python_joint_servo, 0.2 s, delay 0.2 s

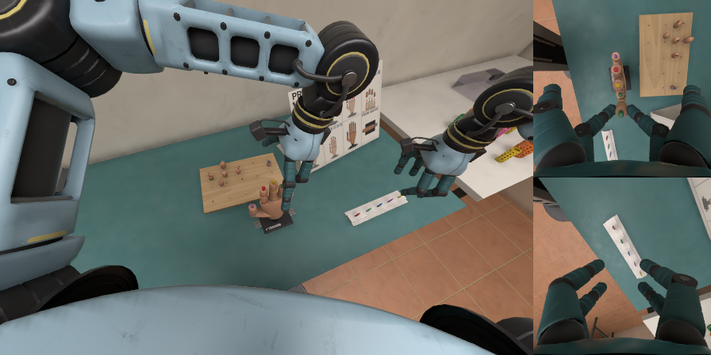R joints 116 79 -107 122 -82 94 -135, 390 -319 201, 0 0 -100, 100 -4 0, 45, tips 19 -31 131, 19 31 131, -19 31 131, -19 -31 131. L joints 120 7 -100 98 -58 95 104, 347 -4 253, -7 24 -97, 95 32 1, 112, tips 19 84 122, 19 -84 122, -19 -15 131, -19 13 131. Torso joints 659. Base. Camera 123 5 567, 55 6 -83, 10 -99 0
right.servo_j([2.027, 1.379, -1.876, 2.126, -1.428, 1.647, -2.360])
right.gripper.move(0.045)
right.move_thumb(0.019, -0.031, 0.131)
right.move_index(0.019, 0.031, 0.131)
right.move_middle(-0.019, 0.031, 0.131)
right.move_ring(-0.019, -0.031, 0.131)
left.servo_j([2.095, 0.128, -1.751, 1.704, -1.012, 1.664, 1.815])
left.gripper.move(0.112)
left.move_thumb(0.019, 0.084, 0.122)
left.move_index(0.019, -0.084, 0.122)
left.move_middle(-0.019, -0.015, 0.131)
left.move_ring(-0.019, 0.013, 0.131)
torso.move(0.659)
base.move(0.000, 0.000, 0.000)

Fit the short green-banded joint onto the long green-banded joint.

right.servo_j([2.028, 1.381, -1.875, 2.128, -1.428, 1.647, -2.360])
right.move_index(0.019, 0.032, 0.131)
right.move_middle(-0.019, 0.032, 0.131)
left.servo_j([2.077, 0.125, -1.763, 1.711, -1.018, 1.646, 1.824])
left.move_index(0.019, -0.083, 0.122)
left.move_middle(-0.019, 0.000, 0.125)
left.move_ring(-0.019, -0.002, 0.124)
